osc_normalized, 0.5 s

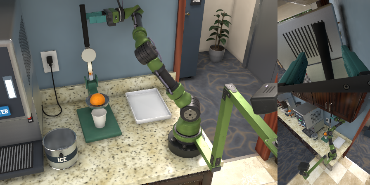R 352 -388 512, 100 6 0, 6 -99 -14, 72. Camera 490 976 1040, -21 -79 -57, -97 26 0

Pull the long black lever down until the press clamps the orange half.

[0.259, 0.019, -0.001, 0.002, 0.003, 0.003, 0.46]
